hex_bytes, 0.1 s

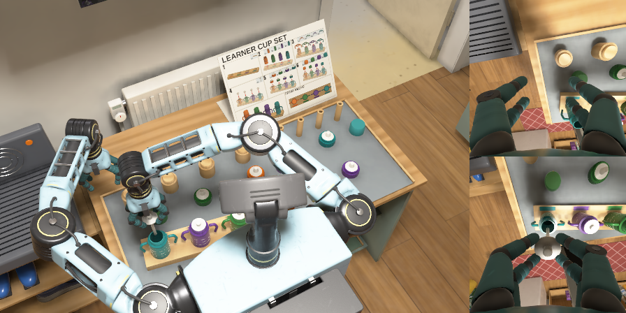R -260 1160 653, 0 100 0, 96 0 29, 23, tips 19 -20 130, 19 19 130, -19 20 130, -19 -20 131. L -415 1192 797, 0 100 0, 96 0 28, 60, tips 19 38 131, 19 -38 131, -19 -38 131, -19 38 131. Base. Camera 1403, -2 81 59, 100 3 0

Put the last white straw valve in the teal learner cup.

803806837800800800EC5800800800800800800800800800800800800800800800800800800762800800800800800800800800800800800800800800800
